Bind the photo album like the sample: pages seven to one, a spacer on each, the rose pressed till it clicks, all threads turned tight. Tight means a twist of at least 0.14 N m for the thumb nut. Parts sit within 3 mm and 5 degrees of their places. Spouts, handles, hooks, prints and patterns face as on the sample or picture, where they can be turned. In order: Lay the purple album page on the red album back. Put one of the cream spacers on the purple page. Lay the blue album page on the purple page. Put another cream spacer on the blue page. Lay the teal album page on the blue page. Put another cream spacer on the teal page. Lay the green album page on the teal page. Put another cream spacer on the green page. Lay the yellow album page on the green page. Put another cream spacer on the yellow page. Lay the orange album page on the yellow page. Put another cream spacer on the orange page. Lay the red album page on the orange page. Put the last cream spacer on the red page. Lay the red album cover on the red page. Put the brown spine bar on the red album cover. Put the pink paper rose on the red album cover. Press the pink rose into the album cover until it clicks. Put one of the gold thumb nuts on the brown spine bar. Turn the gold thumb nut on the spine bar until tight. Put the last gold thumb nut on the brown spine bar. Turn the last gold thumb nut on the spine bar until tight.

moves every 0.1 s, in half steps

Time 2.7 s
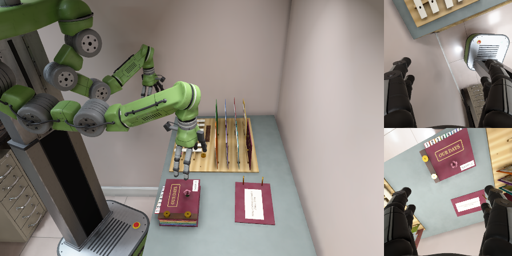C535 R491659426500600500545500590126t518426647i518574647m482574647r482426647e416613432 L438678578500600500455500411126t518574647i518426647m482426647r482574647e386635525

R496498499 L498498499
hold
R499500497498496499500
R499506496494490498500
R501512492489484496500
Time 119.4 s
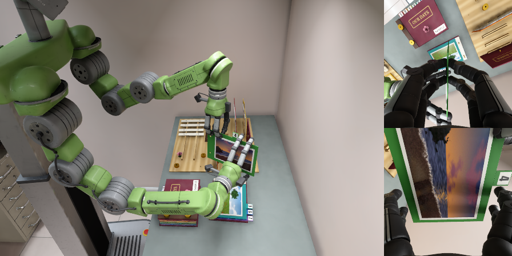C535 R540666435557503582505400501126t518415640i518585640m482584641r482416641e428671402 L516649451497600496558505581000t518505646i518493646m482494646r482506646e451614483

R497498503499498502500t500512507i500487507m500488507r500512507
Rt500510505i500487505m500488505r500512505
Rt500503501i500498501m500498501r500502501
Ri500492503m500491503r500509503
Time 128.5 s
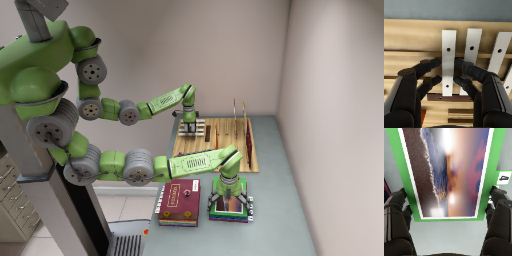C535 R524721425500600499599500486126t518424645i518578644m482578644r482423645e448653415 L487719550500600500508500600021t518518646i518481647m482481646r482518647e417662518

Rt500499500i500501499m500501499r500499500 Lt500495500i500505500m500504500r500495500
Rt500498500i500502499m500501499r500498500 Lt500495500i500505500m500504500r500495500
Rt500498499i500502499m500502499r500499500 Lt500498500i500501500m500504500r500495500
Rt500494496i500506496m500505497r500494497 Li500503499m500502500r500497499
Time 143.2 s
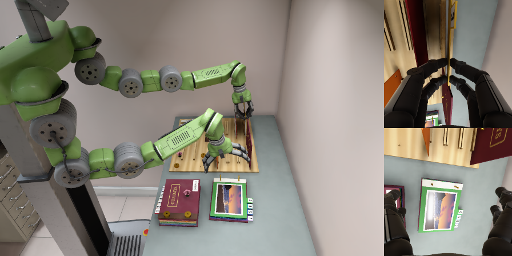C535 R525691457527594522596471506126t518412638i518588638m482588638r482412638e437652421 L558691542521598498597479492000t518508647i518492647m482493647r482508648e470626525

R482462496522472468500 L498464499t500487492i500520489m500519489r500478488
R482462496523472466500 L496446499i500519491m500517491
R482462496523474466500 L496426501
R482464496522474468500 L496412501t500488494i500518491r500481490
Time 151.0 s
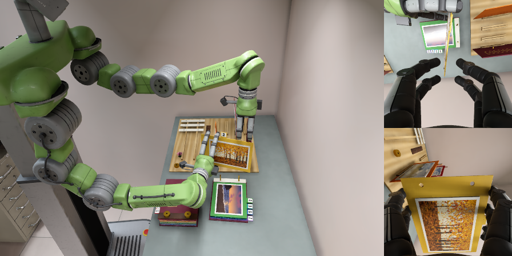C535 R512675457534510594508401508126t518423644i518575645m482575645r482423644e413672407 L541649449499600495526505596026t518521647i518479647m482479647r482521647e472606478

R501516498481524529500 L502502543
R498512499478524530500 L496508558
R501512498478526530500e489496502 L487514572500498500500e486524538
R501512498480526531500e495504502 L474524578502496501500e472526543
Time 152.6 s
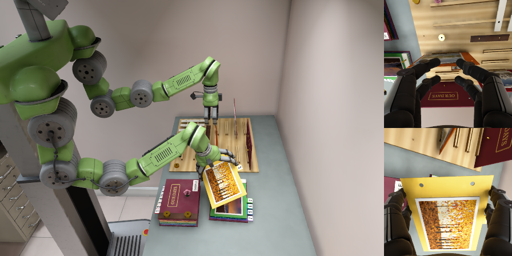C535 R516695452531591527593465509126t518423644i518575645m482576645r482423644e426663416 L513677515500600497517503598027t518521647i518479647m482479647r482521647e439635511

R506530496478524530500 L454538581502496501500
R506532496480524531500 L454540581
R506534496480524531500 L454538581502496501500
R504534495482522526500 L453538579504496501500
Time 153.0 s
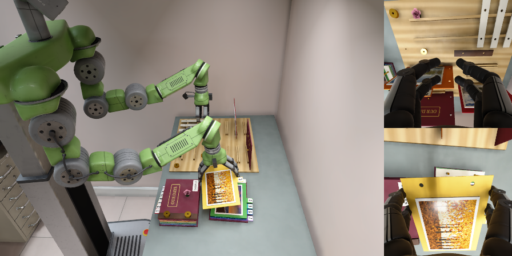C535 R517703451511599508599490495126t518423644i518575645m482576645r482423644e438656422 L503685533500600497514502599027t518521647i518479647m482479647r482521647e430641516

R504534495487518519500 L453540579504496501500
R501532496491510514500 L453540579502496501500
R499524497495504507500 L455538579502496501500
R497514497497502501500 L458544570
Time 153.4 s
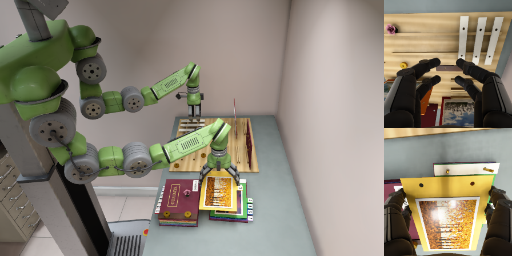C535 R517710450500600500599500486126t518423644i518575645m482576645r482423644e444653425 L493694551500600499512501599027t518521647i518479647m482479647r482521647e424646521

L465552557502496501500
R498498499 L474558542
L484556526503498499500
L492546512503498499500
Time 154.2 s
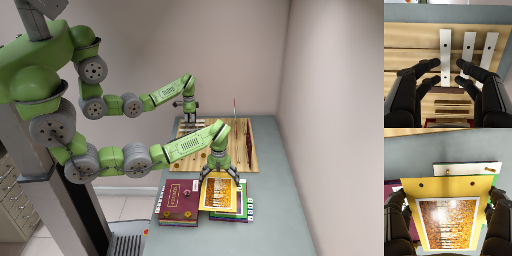C535 R517710450500600500599500486126t518423644i518575645m482576645r482423644e444653425 L488712562500600500509500600027t518521647i518479647m482479647r482521647e421655523

L497498497
hold
hold
R499498496
hold
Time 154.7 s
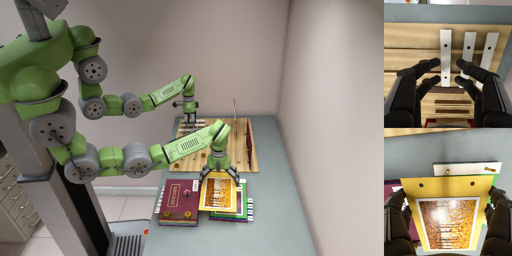C535 R517710449500600500599500486126t518423644i518575645m482576645r482423644e444653424 L487712561500600500509500600027t518521647i518479647m482479647r482521647e421655523

hold
R501498498
R508500501502502501500
R518500504501502503500
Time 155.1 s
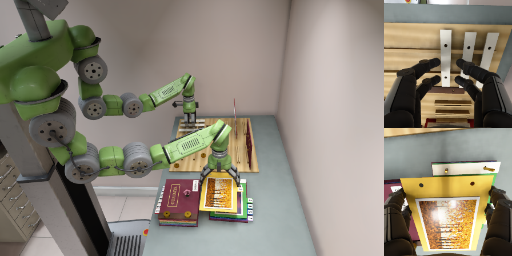C535 R518710450500600500599500485126t518423644i518575645m482576645r482423644e445653425 L487712561500600500509500600027t518521647i518479647m482479647r482521647e421655523

R528502506501500503500
R536504507503500503500
R534508506503502503500
R530506506 L498500499
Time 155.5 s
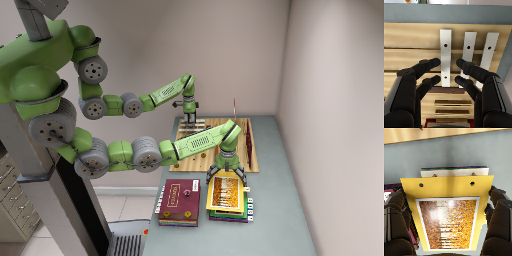C535 R526712451497600502599504485126t518423644i518575645m482576645r482423644e454648426 L488712562500600500509500600027t518521647i518479647m482479647r482521647e421655523

R516506504 L499504497500498500500
R504504499500500500500 L498508495
R498506499 L498514493
R498504499 L498520493
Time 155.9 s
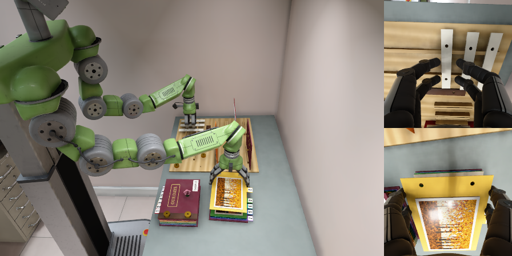C535 R528714452496600502599504484126t518423644i518575645m482576645r482423644e457647427 L488714561500600500508500600027t518521647i518479647m482479647r482521647e420656523

R499506497 L499522496
R499508497 L499520496
R498514499 L499514497
R496520499 L496508499
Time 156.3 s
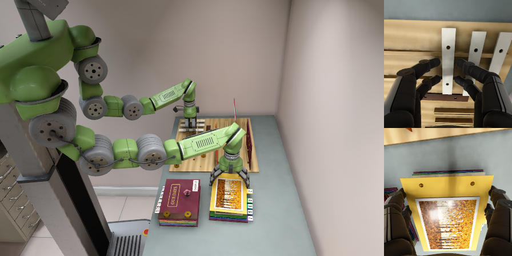C535 R528716452496600502599504484126t518423644i518575645m482576645r482423644e457648427 L488719560500600500508500600027t518521647i518479647m482479647r482521647e420658522

R497520497
R499520497
R498510499 L499498497
hold
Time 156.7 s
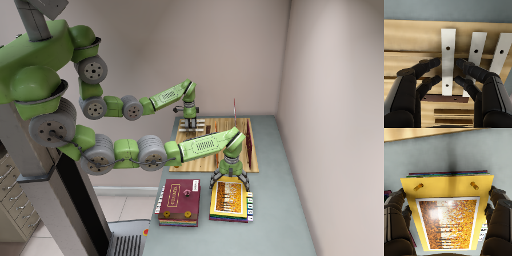C535 R528720452496600502599504484126t518423644i518575645m482576645r482423644e457649427 L488720560500600500508500600027t518521647i518479647m482479647r482521647e420658522

hold
hold
hold
R499500497
L499498496
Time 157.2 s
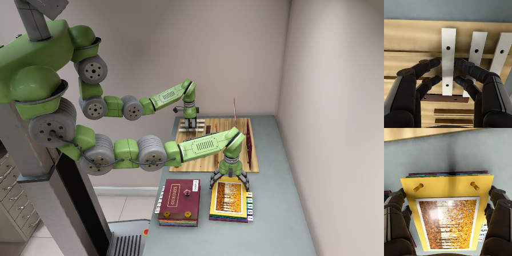C535 R528720452496600502599504484126t518423644i518575645m482576645r482423644e457649427 L488720560500600500508500600027t518521647i518479647m482479647r482521647e420658522

L500498494
hold
Rt500510503i500480506r500522506
hold
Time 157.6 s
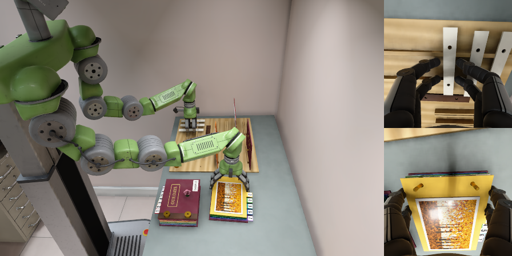C535 R528720452496600502599504484126t518423644i518575645m482576645r482423644e457649427 L488720560500600500508500600027t518521647i518479647m482479647r482521647e420658522

Rt500509503i500482505m500482505r500520506 Lt500499500i500502500m500501500r500499500
Rt500504502i500492503m500492503r500509503 Lt500495500i500506500m500505500r500495500
Rt500499500i500501500m500501500r500499500
Rr500499499 Lt500495500i500506500m500505500r500495500
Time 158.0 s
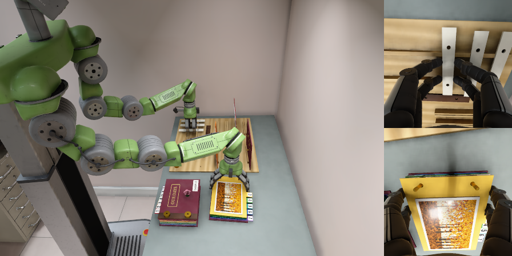C535 R528720452496600502599504484126t518421644i518577645m482577645r482421644e457649427 L488720560500600500508500600018t518517647i518483647m482482647r482518647e420658522

Rt500499499i500502500m500502500r500499499 Lt500495500i500506500m500505500r500495500
Rt500498499i500501500m500502500r500499499 Lt500500499i500501499m500506500r500499500
Rt500496498i500503499m500503499r500496498 Lt500497498i500506497m500505498r500495498
Rt500492494i500510493m500509493r500489493 Lt500494497i500511495m500509496r500491496
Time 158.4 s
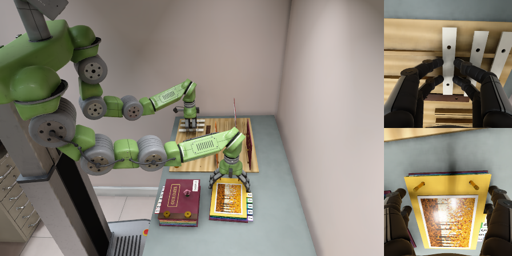C535 R528720452496600502599504484126t518418642i518579644m482580644r482419642e457649427 L488719560500600500508500600015t518516646i518485646m482485647r482517647e420658522

Rt500493495m500509493r500489493 Li500509496m500507496
Rr500493495 Li500507498
Rr500499499 Lt500497500i500506498m500506498r500493498
Ri500501499m500501499r500501501 Li500507498
hold
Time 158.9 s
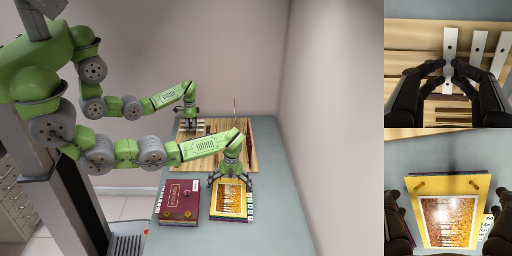C535 R528720452496600502599504484126t518412637i518588638m482588637r482412637e457649427 L488719560500600500508500600007t519512645i518489645m482488645r482513646e420658522

Lt500498499
hold
R498492499 Lr500493497
R498484499
R497472497 L498498499
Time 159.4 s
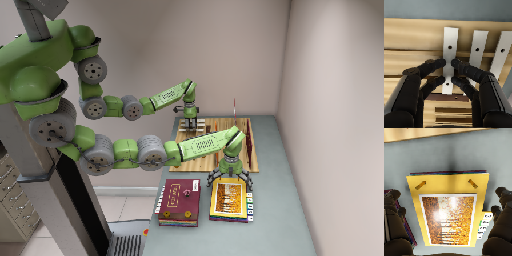C535 R528718452496600502599504485126t518412637i518588637m482588637r482412638e457649427 L488719560500600500508500600007t519512645i518489645m482488645r482514646e420658522

R497460497 L498492499
R490452486 L498478495
R480452472 L498464489
R471462451500500500500 L498454476
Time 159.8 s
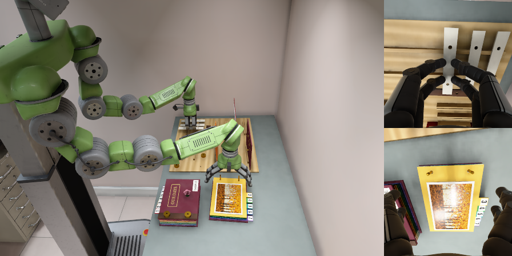C535 R526708448497600502599503484126t518412637i518588637m482588637r482412638e454647425 L488714558500600500508500600007t519512645i518489645m482488645r482514646e420657522

R460472433 L500450460
R451482419500500500500e450528461 L503458439
R447488411498500499500 L502468424
R447490406498500499500 L502480411500502500500
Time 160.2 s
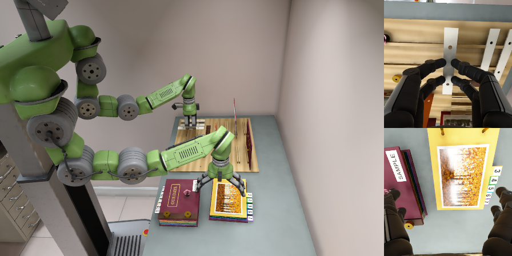C535 R515704430499600502599502484126t518412637i518588637m482588637r482412638e442653417 L489706544500600500508500600007t519512645i518489645m482488645r482514646e417655517

R446490408498498499500 L503492403
R446492408 L502498401
R447492406498500499500 L502500399
R450490414 L504500400498502499500
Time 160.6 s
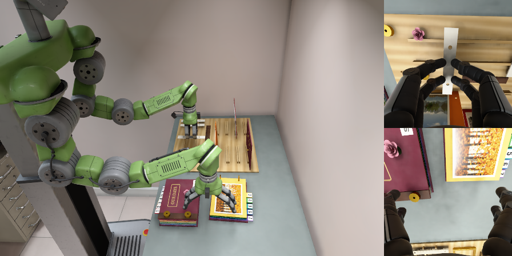C535 R504702410500600501599500485126t518412637i518588637m482588637r482412638e430656410 L489705522500600501509499600007t519512645i518489645m482488645r482514646e414656511

R456492427 L504500401
R467496444497498501500 L502500401e501500479
R477498462 L502500401497502501500e505498481
R488498481 L502500401e509500480
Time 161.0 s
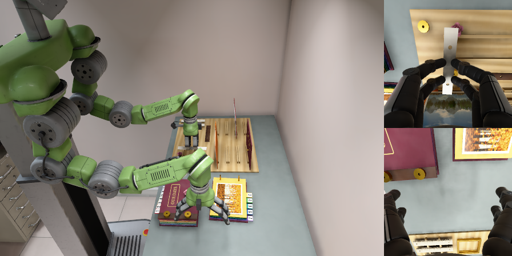C535 R498701399500600500599500486126t518412637i518588637m482588637r482412638e423656407 L490706500500600500511500599007t519512645i518489645m482488645r482514646e414657507

R494498494 L502498401498502499500
L509498405
L519498411498502499500
L535498419
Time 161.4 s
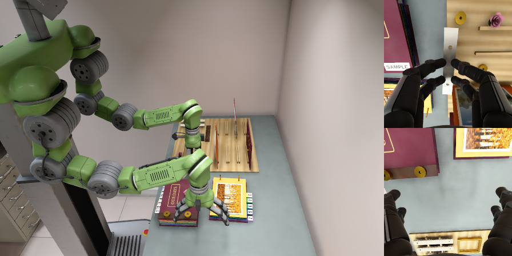C535 R497701399500600500599500486126t518412637i518588637m482588637r482412638e423656406 L493705479500600500512500599007t519512645i518489645m482488645r482514646e419657501

L552498427
L565498436498502499500
L576498442
L583498447
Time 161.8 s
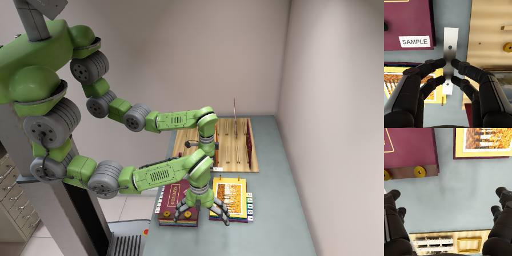C535 R498701399500600500599500486126t518412637i518588637m482588637r482412638e423656406 L508706465499600500513500599007t519512645i518489645m482488645r482514646e434653493

L582498449499502497500
L574496454
L565496462
L548496473
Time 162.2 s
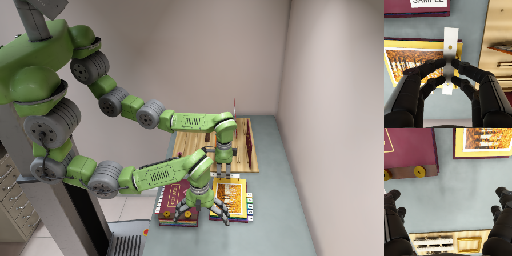C535 R498701399500600500599500486126t518412637i518588637m482588637r482412638e423656406 L524706455499600501514500599007t519512645i518489645m482488645r482514646e451645484

L531496484
L517498493
hold
hold
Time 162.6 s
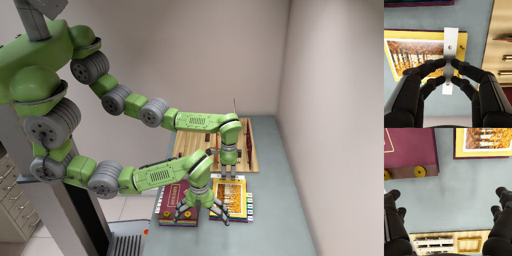C535 R498701399500600500599500486126t518412637i518588637m482588637r482412638e423656406 L527705453500600500514500599007t519512645i518489645m482488645r482514646e455642482

hold
hold
hold
R499498504 L498498506
hold
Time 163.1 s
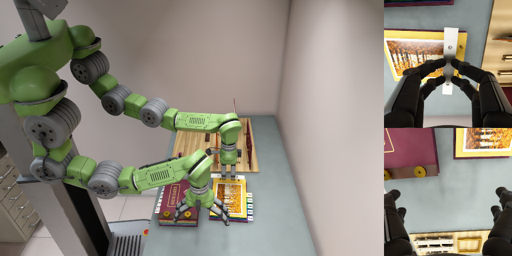C535 R498701399500600500599500486126t518412637i518588637m482588637r482412638e423656407 L527705453500600500514500599007t519512645i518489645m482488645r482514646e455642483

hold
L497498501500502500500
hold
L499500504500500500500
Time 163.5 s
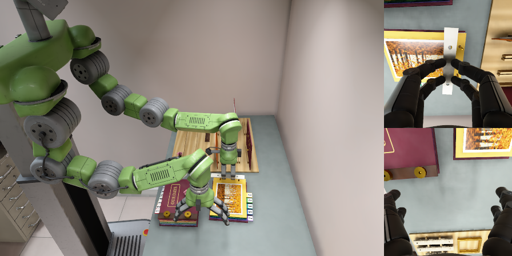C535 R498701399500600500599500486126t518412637i518588637m482588637r482412638e423656407 L527705453500600500514500599007t519512645i518489645m482488645r482514646e455642483

L500500511500498500500
L505502517
L506504519500498500500
L507508522
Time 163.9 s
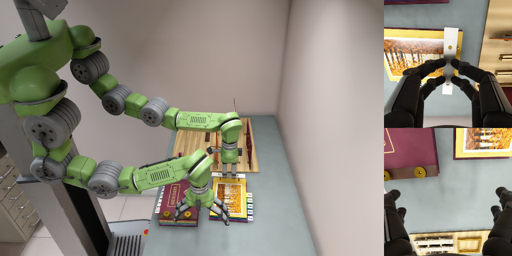C535 R498701399500600500599500486126t518412637i518588637m482588637r482412638e423656407 L528706456500600500513500599007t519512645i518489645m482488645r482514646e456642484

L507508522500498500500
L507506517498498499500
L503506510
L498506506
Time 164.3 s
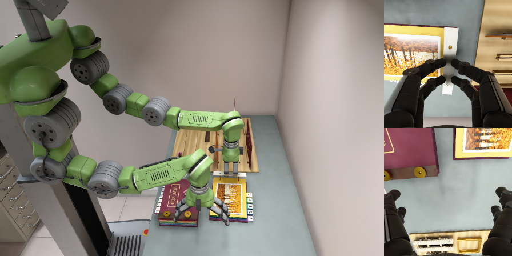C535 R498701399500600500599500486126t518412637i518588637m482588637r482412638e423656407 L530708459500600499512501599007t519512645i518489645m482488645r482514646e457642485

L497504503
L497506501
L497506501
L497510501
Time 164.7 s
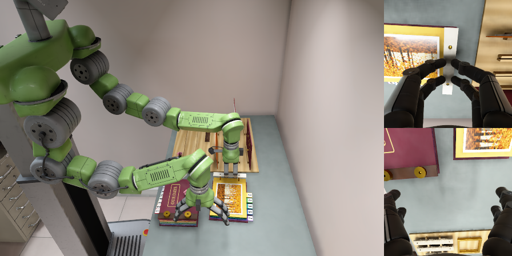C535 R498701399500600500599500486126t518412637i518588637m482588637r482412638e423656407 L530710460500600500512500599007t519512645i518489645m482488645r482514646e457643485

L497518501500498500500
L497520501
L497512501
hold
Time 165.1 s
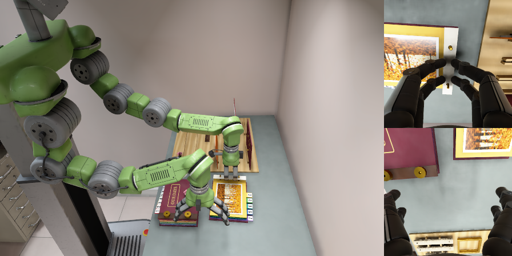C535 R498701399500600500599500486126t518412637i518588637m482588637r482412638e423656407 L530714460500600500511500599007t519512645i518489645m482488645r482514646e457644485

hold
hold
hold
L497504501
L497508501
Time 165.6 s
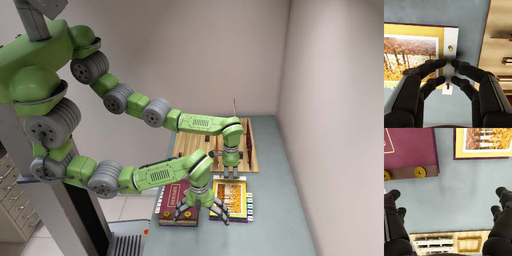C535 R498701399500600500599500486126t518412637i518588637m482588637r482412638e423656407 L530715460500600500511500599007t518512645i518489645m482488645r482514646e457644485

L497510501
L497512501
hold
hold
